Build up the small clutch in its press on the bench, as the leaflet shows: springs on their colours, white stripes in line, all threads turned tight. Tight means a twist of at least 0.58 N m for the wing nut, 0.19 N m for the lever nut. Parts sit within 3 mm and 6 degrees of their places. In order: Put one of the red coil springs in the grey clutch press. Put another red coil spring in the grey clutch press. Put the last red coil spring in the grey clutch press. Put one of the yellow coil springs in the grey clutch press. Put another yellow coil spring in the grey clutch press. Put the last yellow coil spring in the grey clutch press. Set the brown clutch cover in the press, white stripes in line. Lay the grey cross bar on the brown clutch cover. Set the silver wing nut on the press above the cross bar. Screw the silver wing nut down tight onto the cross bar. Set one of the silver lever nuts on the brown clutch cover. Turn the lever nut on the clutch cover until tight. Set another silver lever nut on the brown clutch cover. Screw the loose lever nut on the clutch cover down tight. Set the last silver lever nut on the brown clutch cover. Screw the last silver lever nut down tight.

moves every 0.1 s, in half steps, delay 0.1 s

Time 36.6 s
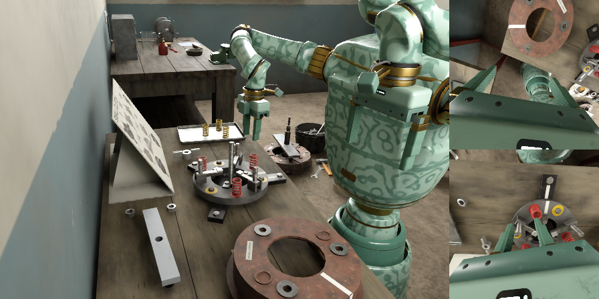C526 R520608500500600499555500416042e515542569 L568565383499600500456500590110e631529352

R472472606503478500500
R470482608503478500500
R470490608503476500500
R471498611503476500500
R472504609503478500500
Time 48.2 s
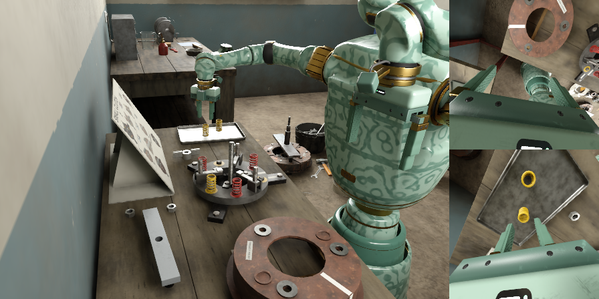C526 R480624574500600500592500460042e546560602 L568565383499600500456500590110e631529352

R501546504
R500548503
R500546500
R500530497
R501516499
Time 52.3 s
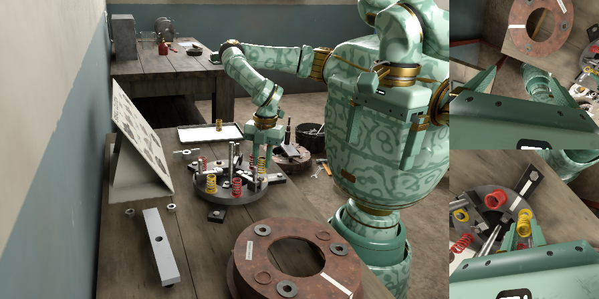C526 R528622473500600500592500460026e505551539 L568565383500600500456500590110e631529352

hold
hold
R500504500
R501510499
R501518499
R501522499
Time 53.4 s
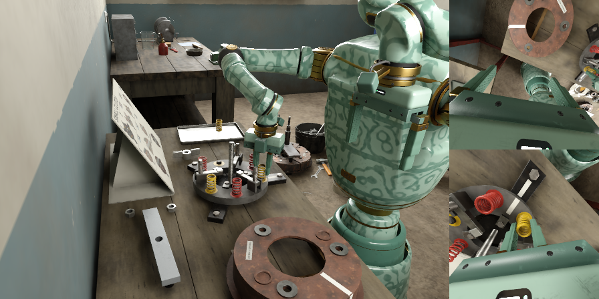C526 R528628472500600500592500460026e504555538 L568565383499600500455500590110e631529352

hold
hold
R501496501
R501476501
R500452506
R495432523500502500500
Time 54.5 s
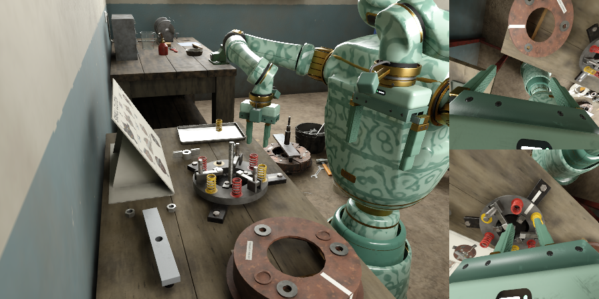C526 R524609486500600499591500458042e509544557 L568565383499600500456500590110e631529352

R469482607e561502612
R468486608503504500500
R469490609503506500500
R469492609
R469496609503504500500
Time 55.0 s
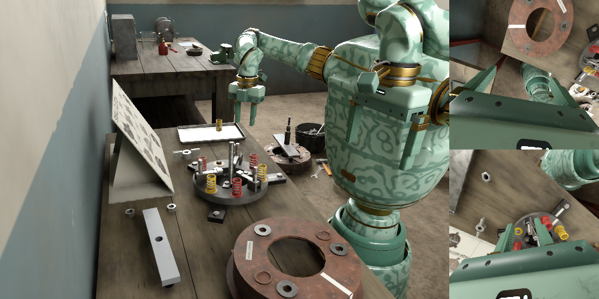C526 R516603515500600499589499454042e527547587 L568565383499600500456500590110e631529352

R468498611503506500500
R468500611501506501500
R468504611501504501500
R468508611503504500500
R468510611503506500500e555528520
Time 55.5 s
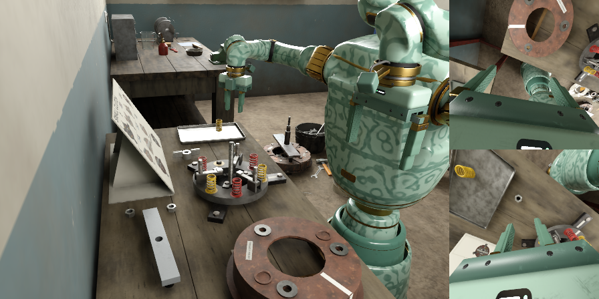C526 R507603544500600498587499451042e548559603 L568565383499600500455500590110e631529352

R469514609503506500500e547526515
R468520608503504500500
R470526605503504500500
R470534605503504500500
R473550591504504501500e517510503
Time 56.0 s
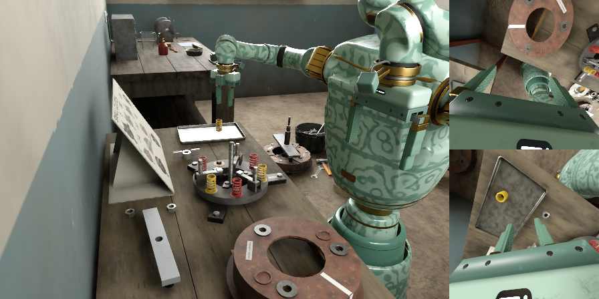C526 R499608572501600498585499447042e561565607 L568565383499600500455500590110e631529352

R477562578503504503500e511520500
R485558550501504501500
R493546524
R499526507
hold
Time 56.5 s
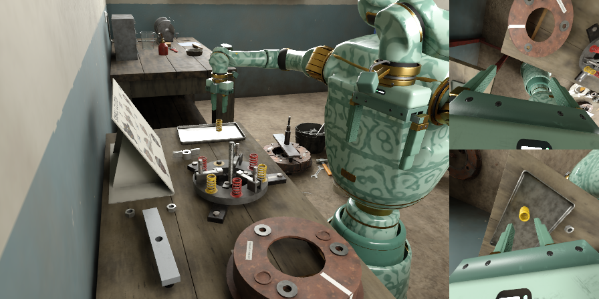C526 R494622589500600499583499444042e564568608 L568564383499600500456500590110e631529352

R501500501
hold
hold
R501506499
R501516499
R501530499
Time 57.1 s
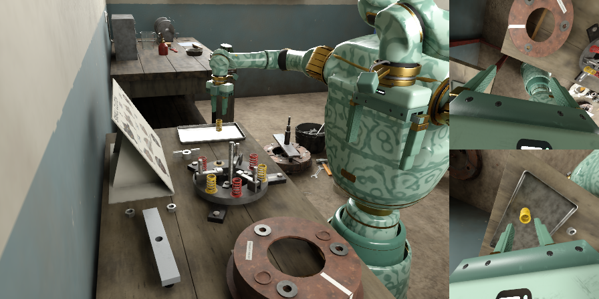C526 R494624589500600500583500444042e564568608 L568565383499600500455500590110e631529352

R501544499
R500548500e497512497
R500546500e497512497
R500532500
R500516500
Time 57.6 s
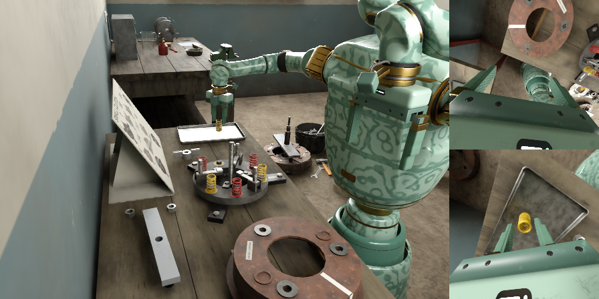C526 R494635588500600500583500444042e563570607 L568565383499600500456500590110e631529352

R500506500
hold
hold
R501498501500500500460
R503498500500500500460
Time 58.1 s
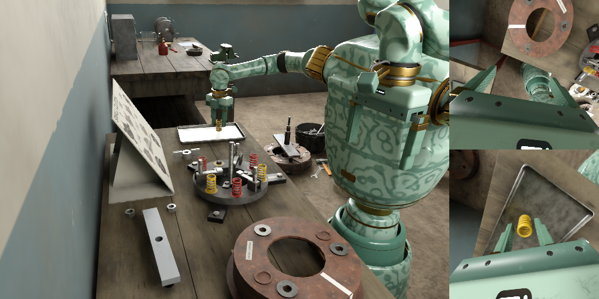C526 R494637588500600500583500444042e563570607 L568565383499600500455500590110e631529352

R501500499500500500460
R500500500500500500490
R500496500500500500490
R501478499500500500490
R501458490
R502446463500502500500
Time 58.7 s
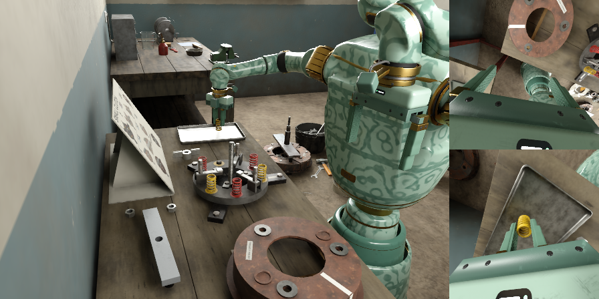C526 R494635588500600500583500444026e563570607 L568565383500600500455500590110e631529352

R502440435500504500500
R502448412501506499500
R501462398500506500500e456484488
R503474394500506500500e447484482
R503478394
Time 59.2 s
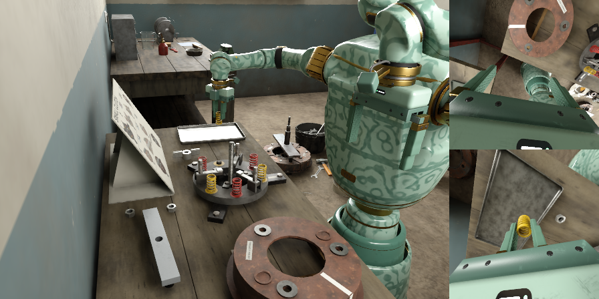C526 R494622570500600501581501441026e557565606 L568565383500600500455500590110e631529352

R501480392497504500500
R501482390497506500500
R501486390497506500500
R501488390497506500500
R503490388
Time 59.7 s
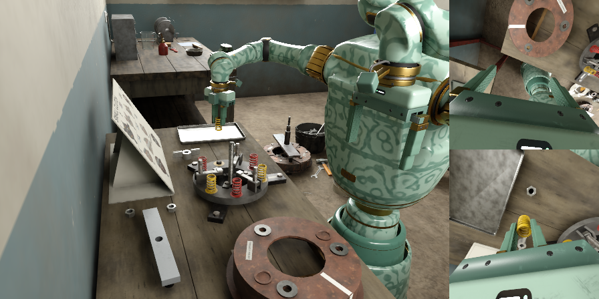C526 R495617541500600501578501437026e538555597 L568565383500600500456500590110e631529352

R503492391497504500500
R503496388497506500500
R501502390497506500500
R500514397499506499500
R500524408
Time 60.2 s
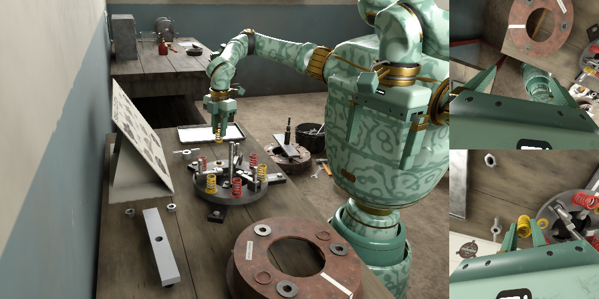C526 R495616511500600501575501433026e519546577 L568565383500600500455500590110e631529352

R501532439497504500500
R501530470
R500518492
R499506499
hold
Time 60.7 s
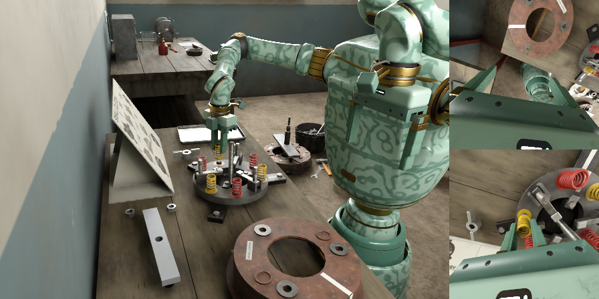C526 R495622497500600500573500431026e512548564 L568565383499600500456500590110e631529352

hold
R501502501
R503508500
R503518500
R503524500
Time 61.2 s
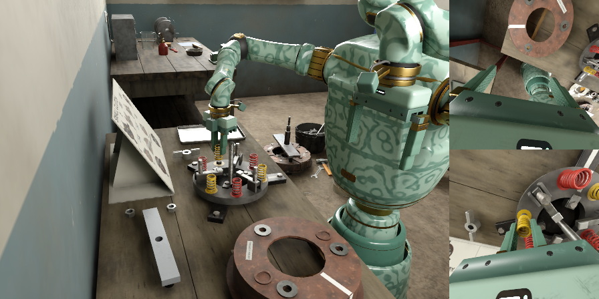C526 R495624497500600500573500431026e511549564 L568565383499600500455500590110e631529352

R501520501
R501510501
R501504501
R500500500500500500516
R500500500
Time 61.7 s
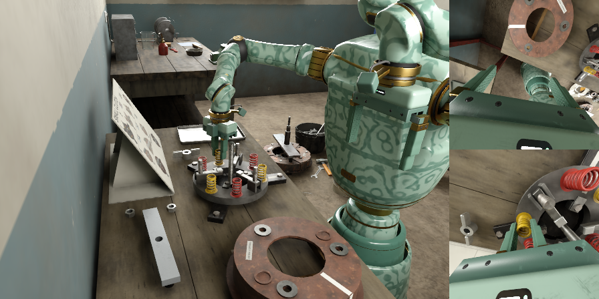C526 R495628497500600500573500431026e511551564 L568565383499600500455500590110e631529352

hold
hold
R501494501 L499500499500500500485
R501478501 L487504490500504500500
R501456499 L471512478500510500500
R503426494500506500500e506462503 L453524463500516500500
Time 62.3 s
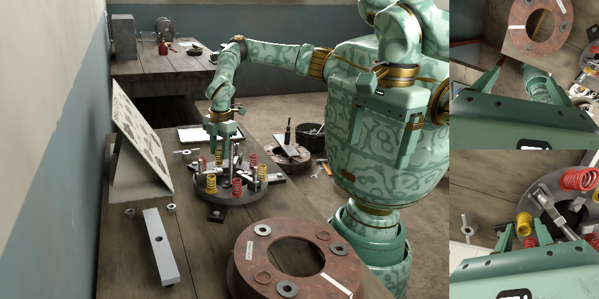C526 R495626497500600500573500431042e511550564 L567565382500600500456500590095e630529352

R505404489500512500540e507452501 L438534449500520500500
R515402476500516500540e503454486 L436542446500520500500
R522408463500518500538 L437550447499522501500
R529416447500520500500 L440560450499522501500
R534426433501520499500 L446568453499522501500
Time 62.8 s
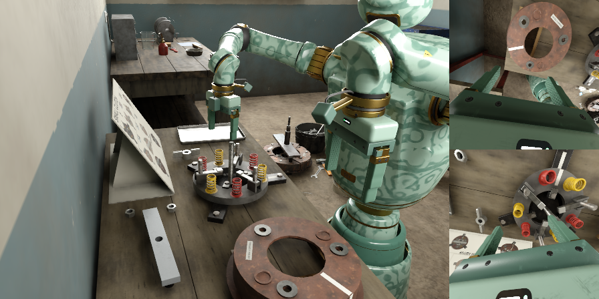C526 R498603492500600500564500423095e512539562 L551574370500600501473499596095e619537351

R538440423501520499500 L453576460499522501500
R543450419500520500500 L458582465499522501500
R545460416500520500500 L468586472499522501500
R545466410499520499500 L476592479499522501500
R548476407499520499500 L484594485499522501500
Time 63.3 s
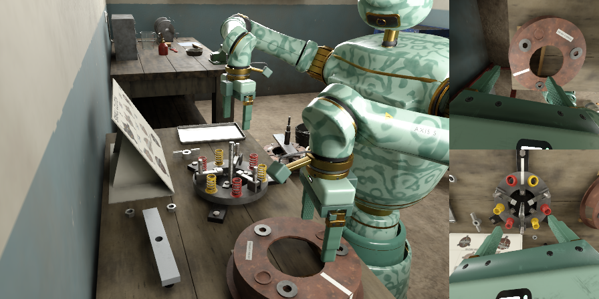C526 R508587471500600501548501412095e510530543 L539595359501600500493500600095e609551352

R548484407499518499500 L490590490499520501500
R550492406500518500500 L496568496499514501500
R548498405499520501500 L499544499500508503500
R548504405497520500500 L500520500
R548512407499520499500
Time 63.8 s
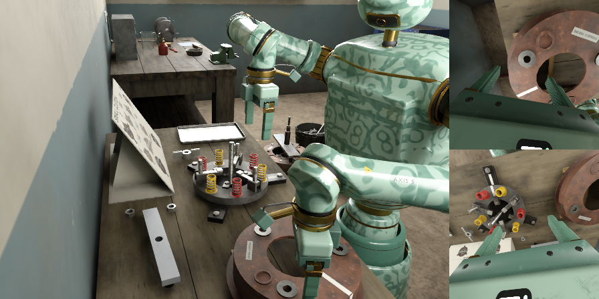C526 R521583445500600501531501405095e512528516 L536616357500600500508500600095e608563352

R547520409499520499500
R544528409497520500500
R544538412499520501500
R540548419499518501500
R537562424497520500500
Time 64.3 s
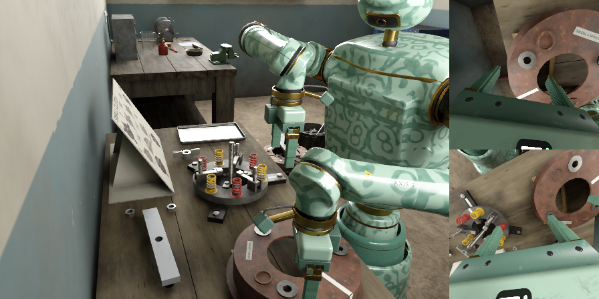C526 R533589420500600501513501401095e521533491 L536616357500600500508500600095e608563352

R532574433497520500500
R522586449499518501500 L501500501
R515590464499518501500
R505572483497512500500
R500550494499506501500
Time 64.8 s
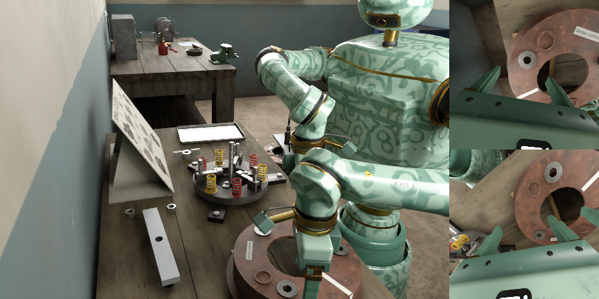C526 R541610404500600501495501400095e531547475 L536616357500600500508500600095e608564352

R500524500
hold
R499500501
hold
hold
hold
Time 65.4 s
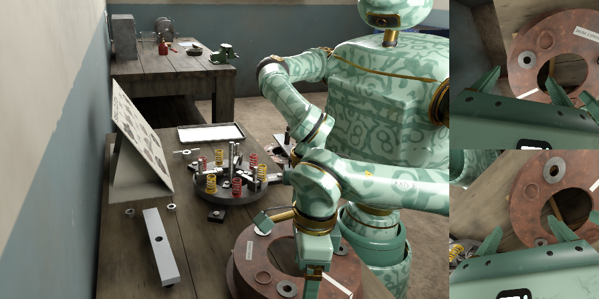C526 R541617403500600500492500400095e531551474 L536616357500600500508500600095e608564352

L501498501
L501496501
hold
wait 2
R494504500 L499502501
R489512500499502499500 L499508501499500499500
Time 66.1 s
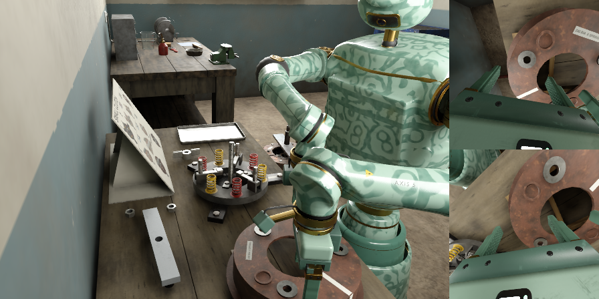C526 R541617403499600500492500400095e531551474 L536616357500600500508500600095e608563352

R486524500 L497518500
R486536500 L499528499
R493542499 L500538497
R499542499 L500540500500502500500
R500532500 L501530501
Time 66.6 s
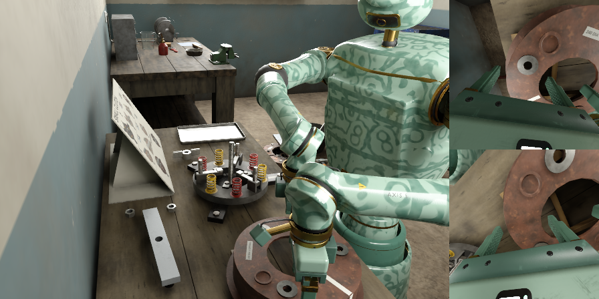C526 R538625403500600500491500400095e531556474 L535624356500600500508500600095e607566353

R500520503 L501518501
hold
R500500500
hold
R501498501500500500460 L501500501500500500460
